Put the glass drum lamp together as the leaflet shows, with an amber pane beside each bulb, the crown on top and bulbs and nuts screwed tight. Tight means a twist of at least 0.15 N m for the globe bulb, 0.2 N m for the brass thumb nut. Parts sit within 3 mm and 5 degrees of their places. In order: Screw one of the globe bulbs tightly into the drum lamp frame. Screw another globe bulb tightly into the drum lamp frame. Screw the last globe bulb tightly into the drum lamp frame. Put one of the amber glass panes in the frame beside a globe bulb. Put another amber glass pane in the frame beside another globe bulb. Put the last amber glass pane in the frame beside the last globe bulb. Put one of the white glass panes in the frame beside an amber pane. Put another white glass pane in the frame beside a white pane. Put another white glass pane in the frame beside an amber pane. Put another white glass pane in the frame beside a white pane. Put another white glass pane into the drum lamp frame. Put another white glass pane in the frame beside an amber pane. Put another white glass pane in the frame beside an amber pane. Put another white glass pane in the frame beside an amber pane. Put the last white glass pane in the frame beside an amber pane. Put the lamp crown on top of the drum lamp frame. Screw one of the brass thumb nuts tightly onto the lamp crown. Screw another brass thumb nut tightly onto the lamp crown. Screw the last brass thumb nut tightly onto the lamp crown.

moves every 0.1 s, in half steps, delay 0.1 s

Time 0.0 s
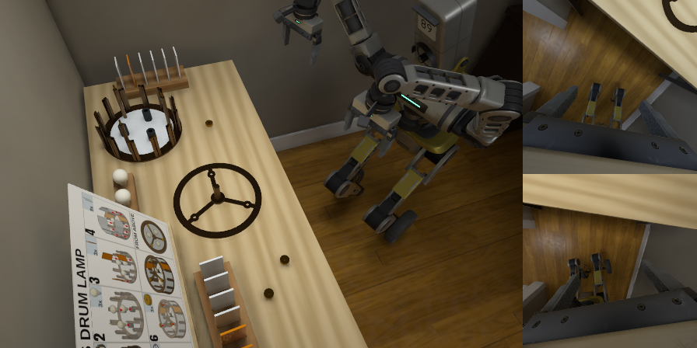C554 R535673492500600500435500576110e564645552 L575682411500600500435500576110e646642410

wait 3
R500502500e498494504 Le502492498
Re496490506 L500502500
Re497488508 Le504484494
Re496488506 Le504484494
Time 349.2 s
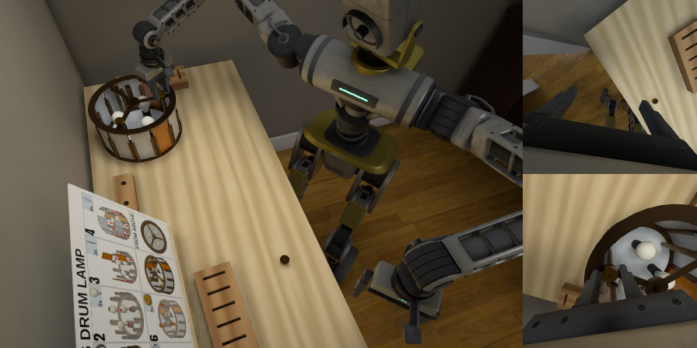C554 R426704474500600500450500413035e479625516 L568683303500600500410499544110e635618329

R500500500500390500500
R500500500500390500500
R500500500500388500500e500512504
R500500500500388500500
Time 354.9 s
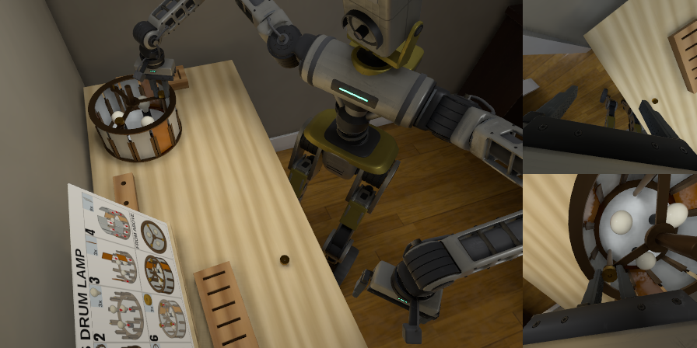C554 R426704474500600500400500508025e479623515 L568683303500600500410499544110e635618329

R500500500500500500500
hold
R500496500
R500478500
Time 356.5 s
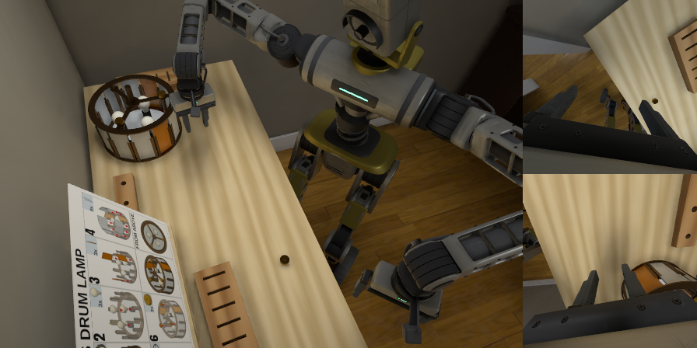C554 R461696429500600501412500453043e464635504 L568683303500600500410500544110e635618329

R577502402498466500500
R577508402498464500500e459592357
R577514404500464500500e477576351
R577522404500466500500e491550354
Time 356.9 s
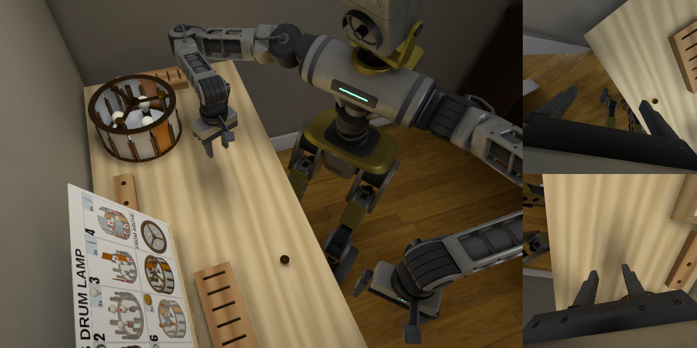C554 R478697409499600500427500431043e451656477 L568683303500600500410500544110e635618329

R577528404500466498500e502524363
R573534406500466498500e513514375
R572542410498468500500e526522386
R572552412498468500500e536530395
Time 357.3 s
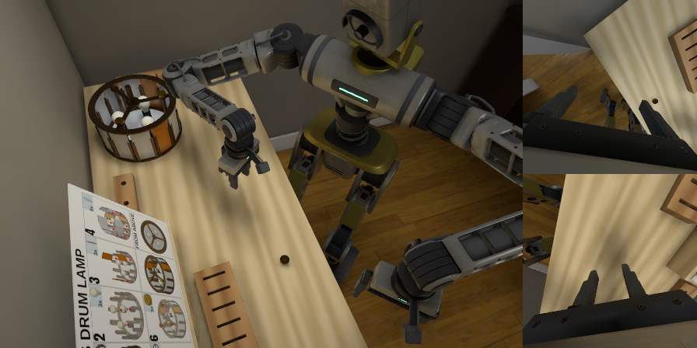C554 R494703388500600501447501415043e451664447 L568683303500600500410500544110e635618329

R570556413498468498500
R570560413498470498500
R568562417500470498500
R566562419500470498500
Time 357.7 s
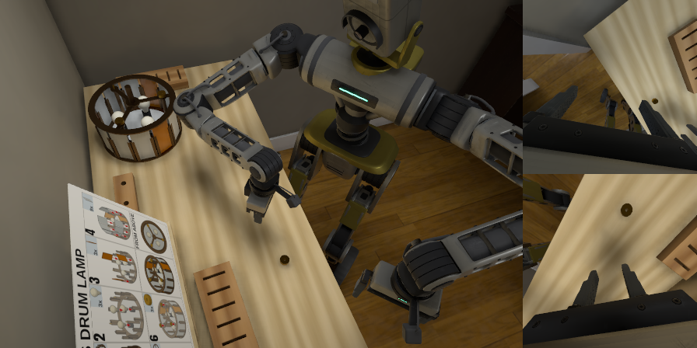C554 R509715369499600501468500405043e461670425 L568683303500600500410500544110e635618329

R562560421498472498500
R553552432498476498500
R542542445498480500500
R529528462498486500500
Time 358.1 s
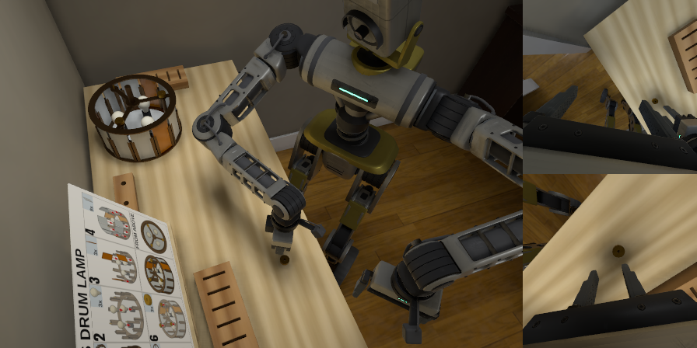C554 R522727354500600501487501401043e474674410 L568683302500600500410500544110e635618329

R518518479498492498500
R507510489498496498500
hold
hold
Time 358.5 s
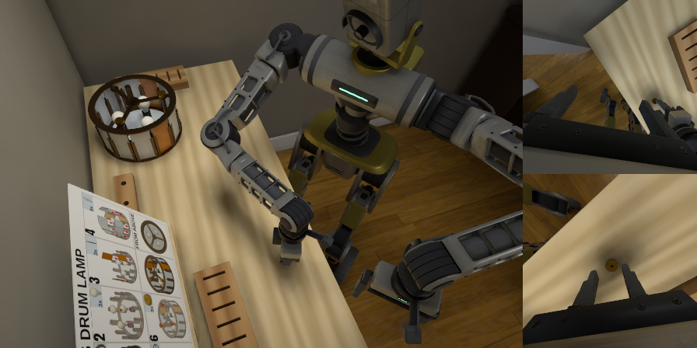C554 R525730349500600500493500400043e480675405 L568683303500600500410499544110e635618329

hold
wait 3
R496514498
R494528496
R494536498
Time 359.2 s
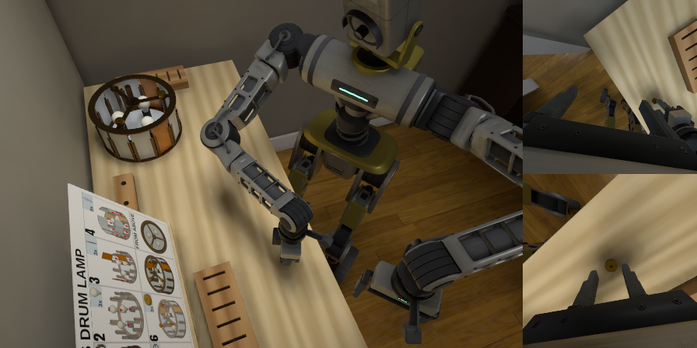C554 R525731349500600500493500400043e480676406 L568683303500600500410499544110e635618329

R498538498
R500532500
R500520500500502500500
R500508500
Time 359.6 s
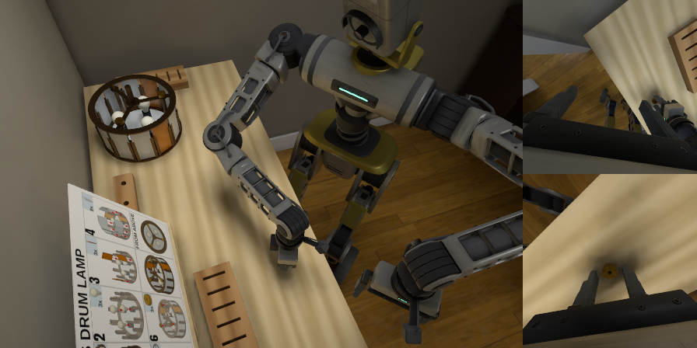C554 R524739349500600500493500400043e481679406 L568683303500600500410499544110e635618329

R500502500
hold
R500500500500500500460
R500500500500500500460
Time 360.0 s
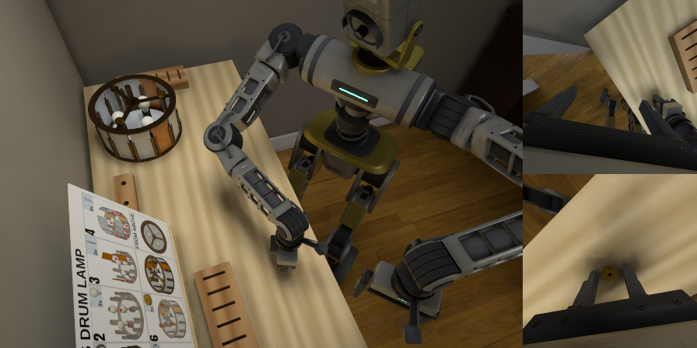C554 R524740349500600500492500400043e481679407 L568683303500600500410499544110e635618329

R500500500500500500462
hold
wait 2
R500480500
R498456502500498500500
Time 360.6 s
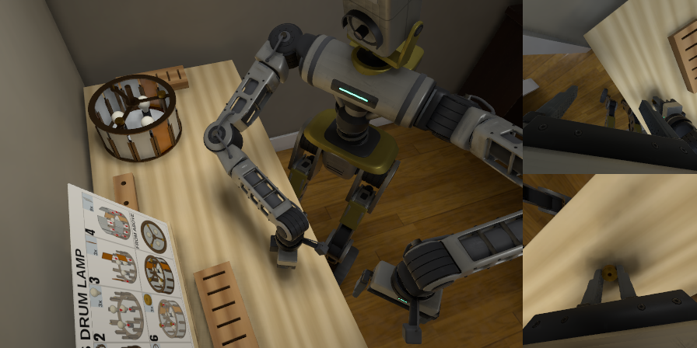C554 R524740349500600500492500400025e481679407 L568683303500600500410499544110e635618329

R494434506500496500500
R487420511500492500500
R476416522502486500500
R464420535502478500500
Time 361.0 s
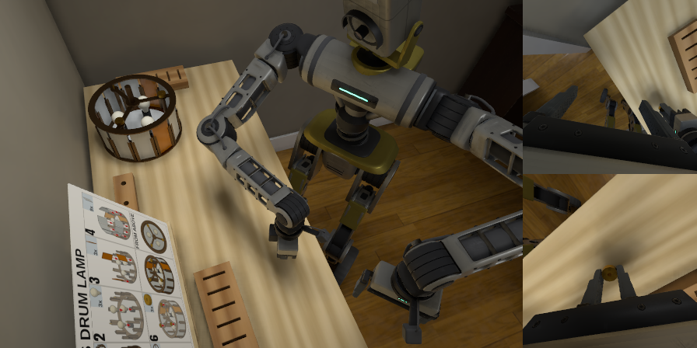C554 R522725351500600500496500400025e477674406 L568683303500600500410499544110e635618329

R446428552500466500500
R429436567500456500500
R419444576502452500500
R418450580502448500500
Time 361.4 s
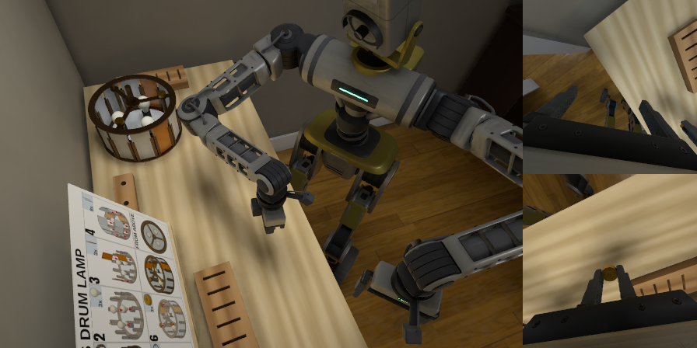C554 R509709363500600499523499403025e465666415 L568683303500600501410499544110e635618329

R416454580502446500500
R414454581502448500500
R414454583502448500500
R414454583500446500500
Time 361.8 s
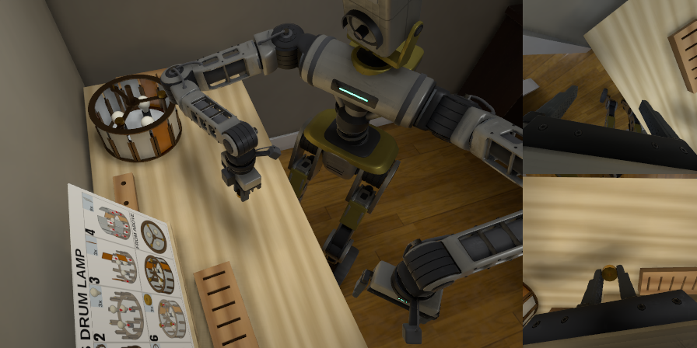C554 R491699380500600500558500419025e452659436 L568683303500600501410499544110e635618329

R414454583500446500500
R414454581502448500500
R414458581502448500500
R414462583500446500500
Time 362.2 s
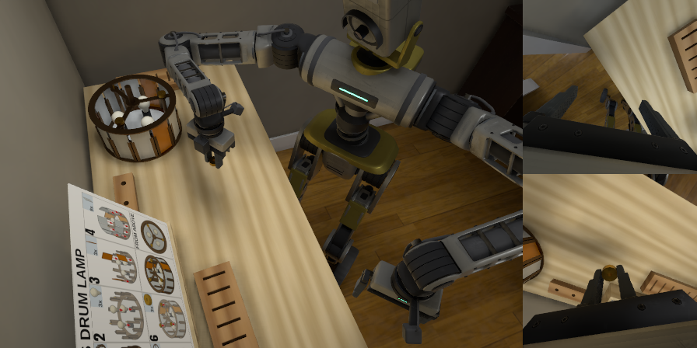C554 R473689398500600500585500448025e448652461 L568683303500600501410499544110e635618329

R414466585500444500500
R412470585500444500500
R410478585500444502500
R410482585500444502500
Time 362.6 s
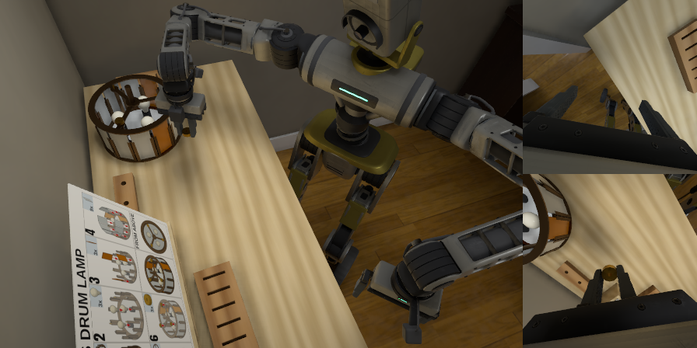C554 R454682417501600500599499486025e452645484 L568683303500600501410499544110e635618329

R410488585502444500500
R408492585500442500500
R408498587500442502500
R408500587500442502500
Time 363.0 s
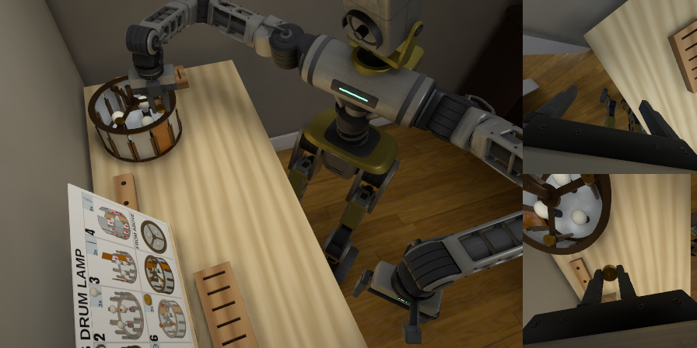C554 R434680435501600500596499528025e460641499 L568683303500600501410499544110e635618329

R408500585500442502500e516498523
R408500587500442502500e507504510
R408502587502442502500
R410504585502442502500
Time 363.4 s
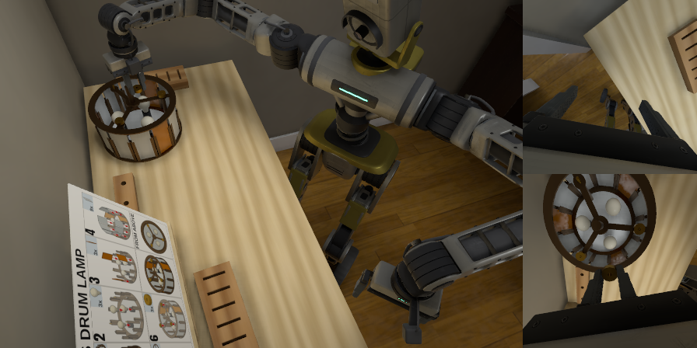C554 R414680455500600499576500565025e464639505 L568683303500600500410499544110e635618329

R410508583500442502500
R410514583500444502500
R415532576502448502500
R427550566502454502500
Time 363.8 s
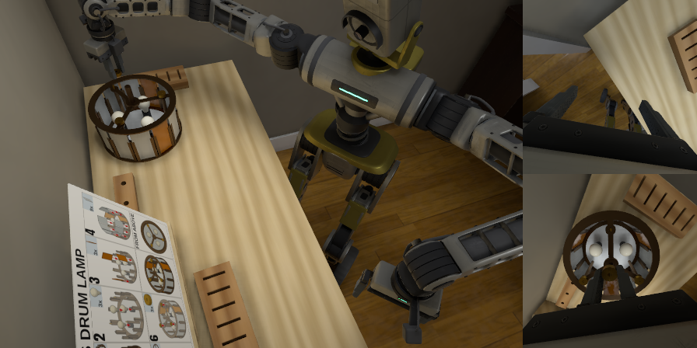C554 R395682473500600499544501590025e461640501 L568683303500600500410499544110e635618329

R449564544502468500500
R472568524502482502500
R487556509502490502500
R496536502
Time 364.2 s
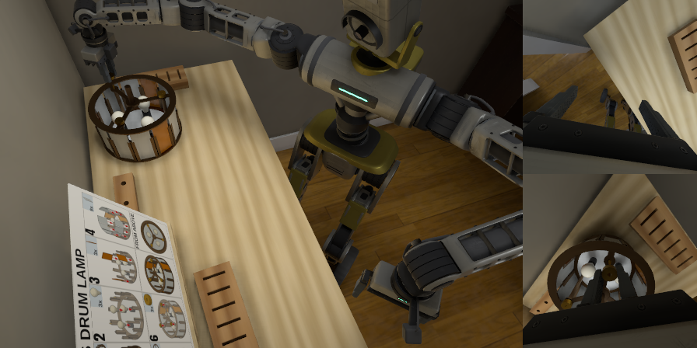C554 R386695482500600500524500597025e457643494 L568683303500600500410499544110e635618329

R498518498
R500506498
hold
hold
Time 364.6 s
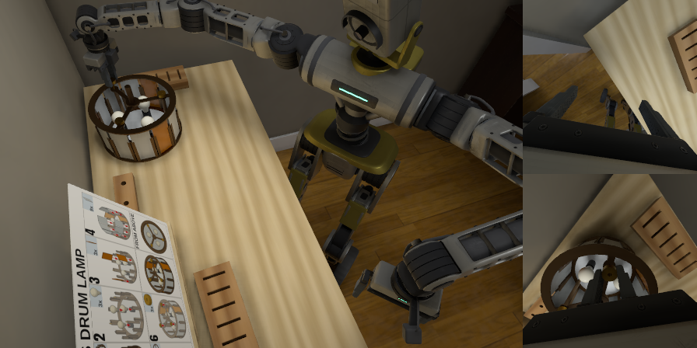C554 R385699482500600500523500597025e457644494 L568683303500600500410499544110e635618329

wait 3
R500502500
R502506500
R502510500498500500500
R502510500
R500510500
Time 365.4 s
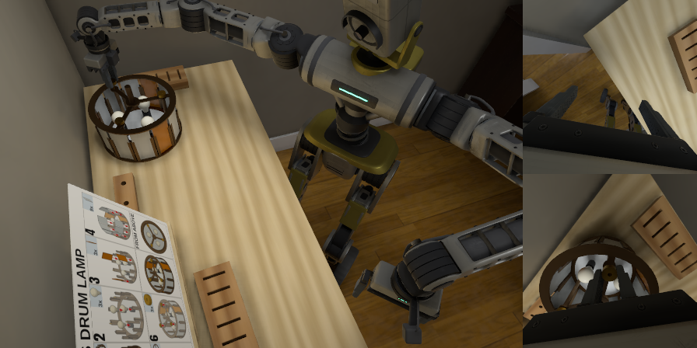C554 R386700482500600500523500597025e457644494 L568683303500600500410499544110e635618329

R500510500
R500510498
R500510498
R500510500
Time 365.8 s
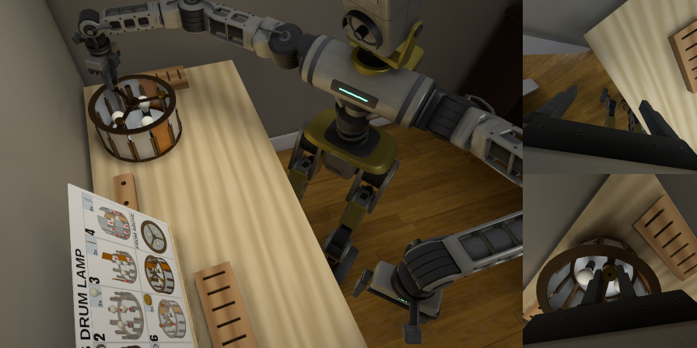C554 R386702482500600499523501597025e457644494 L568683303500600500410499544110e635618329

R500510500
R500510500
hold
R498502500
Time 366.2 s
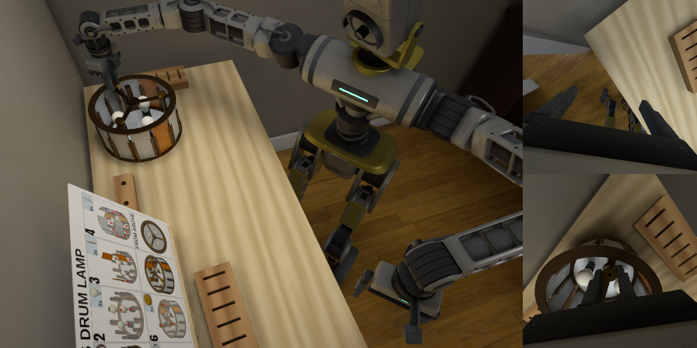C554 R386703482500600500523500597025e457644494 L569683302500600500410499544110e635618329

R500502500
hold
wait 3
R500502500500544500500
R502502500500588500500
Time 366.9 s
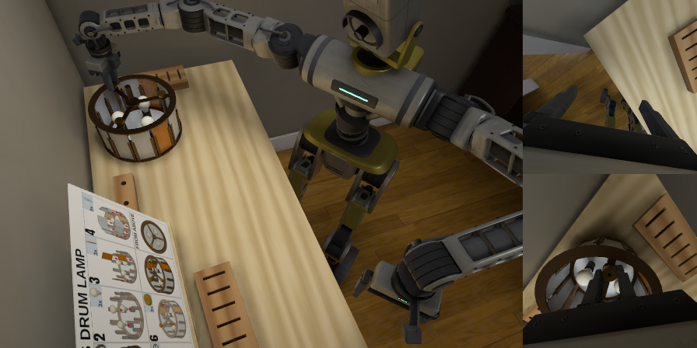C554 R386703482500600500523500597025e457644494 L568683303500600500410499544110e635618329

R502502500500606498500
R502502500500608498500
R502502500500608498500
R502502500500608498500
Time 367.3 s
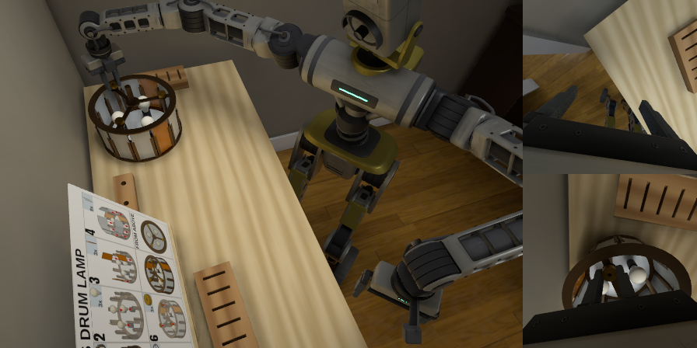C554 R386703482500600500581500558025e457644494 L568683303500600500410499544110e635618329

R502502500500610498500
R502502502500610498500
R502502502500608498500
R502502500500608498500
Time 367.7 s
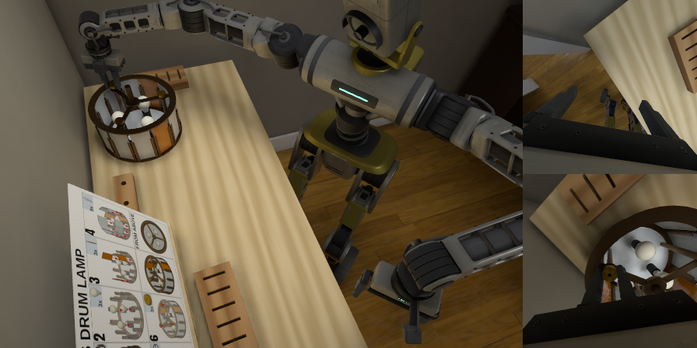C554 R385703482499600500598501482025e457644494 L568683302500600500410499544110e635618329

R504502500498608498500
R504502500498608498500
R504502500500608498500
R504502500500608498500
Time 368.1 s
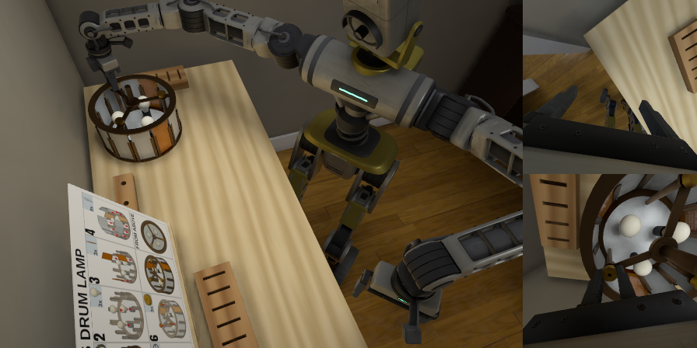C554 R385703482499600500556500417025e457644494 L568683303500600500410499544110e635618329

R504502500498610498500
R504502500498610498500
R504502500498608498500
R504502500498608498500
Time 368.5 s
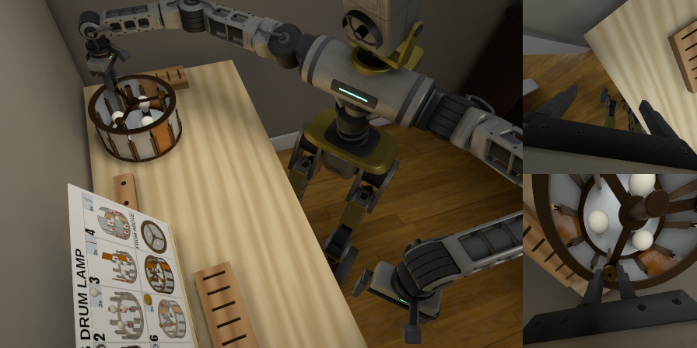C554 R385703482499600500479500402025e457644494 L568683303500600500410499544110e635618329

R504502498498608498500
R504502498498608498500
R504502498498608498500
R504502498498608498500
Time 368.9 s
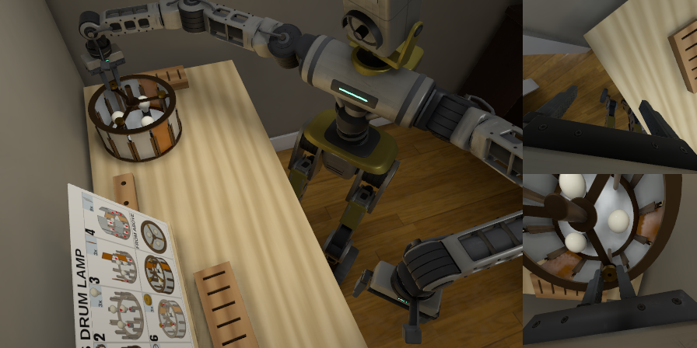C554 R385703482499600500415500447025e457644494 L568683303500600500410499544110e635618329

R504502498498608498500
R504502498498608498500
R502502498498608498500
R502502498498608498500
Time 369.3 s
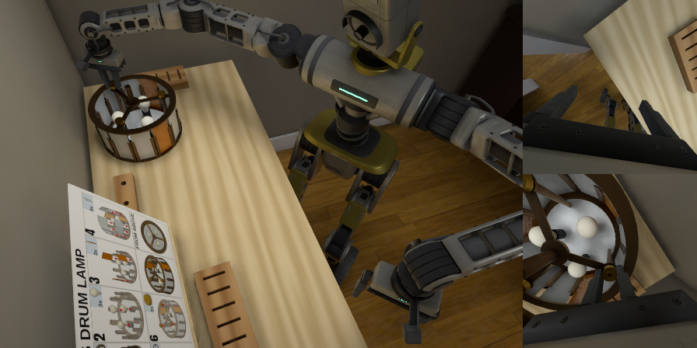C554 R385703482499600501403499524025e457645494 L568683303500600500410499544110e635618329

R502502498498608498500
R502502498498600498500
R502502498498564500500
R502502498498526500511
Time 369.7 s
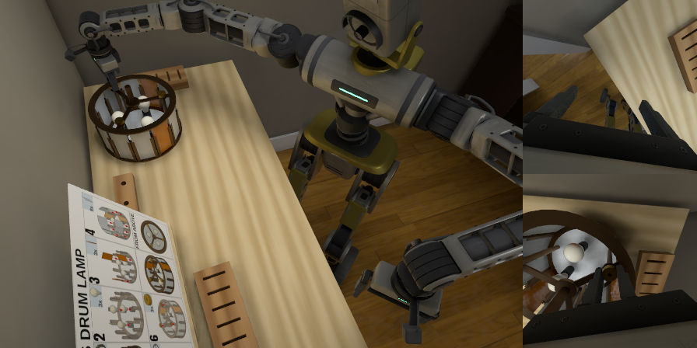C554 R386703482500600500448499585025e457645494 L568683303500600500410499544110e635618329

hold
R500502500500498500500
R500500502500486500500
R500498500500472500500
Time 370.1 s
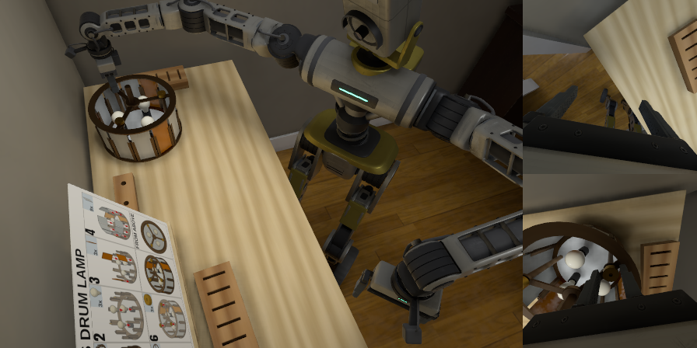C554 R386704482500600500458500591036e457645494 L568683303500600500410499544110e635618329

R498498500500438500500
R500500500500406500500
R500500500500392500500
R500500500500390500500
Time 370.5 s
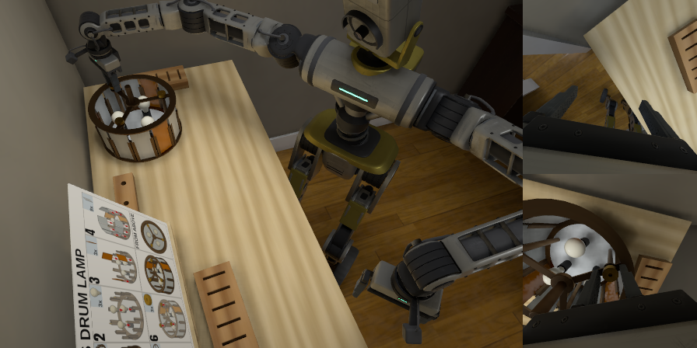C554 R386704482500600500423500564036e457645494 L568683303500600500410499544110e635618329

R500500500500390500500
R500500500500388500500
R500500500500388500500
R500500500500390500500
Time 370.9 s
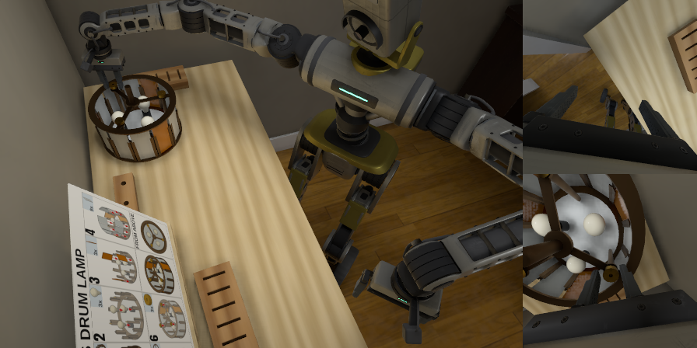C554 R386704482500600500401500487036e457645494 L568683303500600500410499544110e635618329

R500500500500390502500
R500500500498388502500
R500500500500388500500
R498500500500390500500
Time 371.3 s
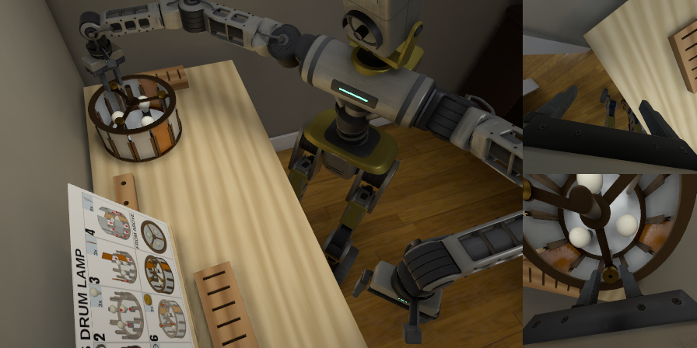C554 R386704482500600500443499418036e457644495 L568683303500600500410499544110e635618329

R498502500500390500500
R500500500500390500500
R500500500500388502500
R500500500500388502500
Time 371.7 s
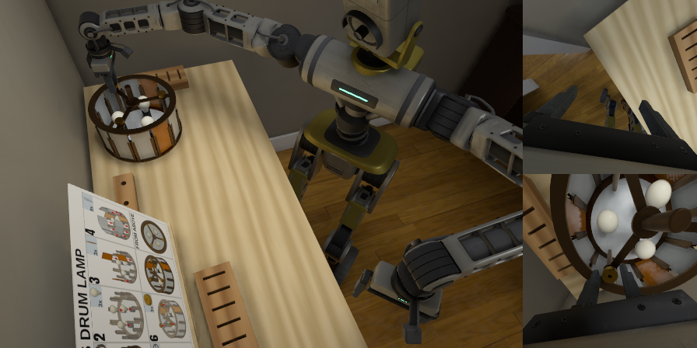C554 R386704482500600500522500402036e457645494 L568683303500600500410499544110e635618329

R500500500500390500500
R500500500500390500500
R500500500500388500500
R500500500500388500500
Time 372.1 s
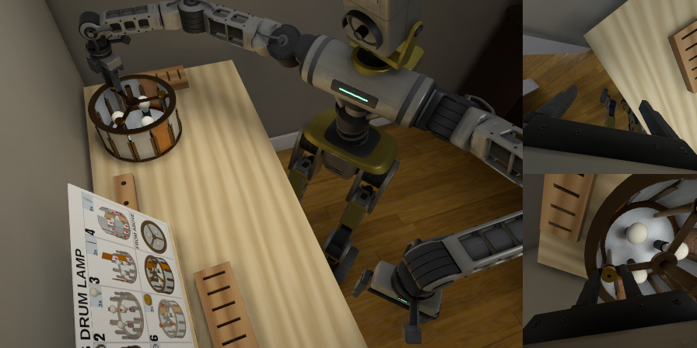C554 R386704482500600500587500450036e457645494 L568683303500600500410499544110e635618329

R500500500500390500500
R500500500500390500500
R500500500500388500500
R500500500500388500500
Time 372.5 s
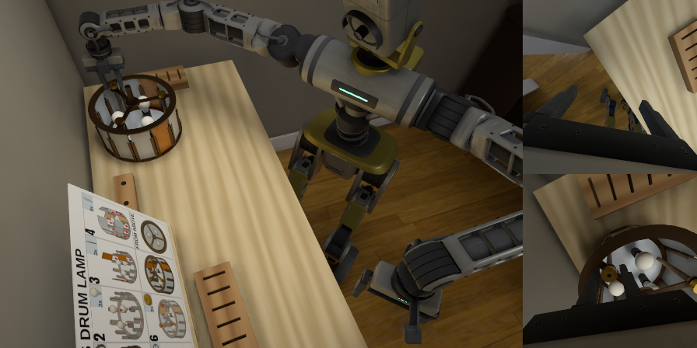C554 R386704482500600500595500530036e457645494 L568683303500600500410499544110e635618329

R500500500500390500500
R500500500500398500500
R500500500500434500500
R500500500500474500465
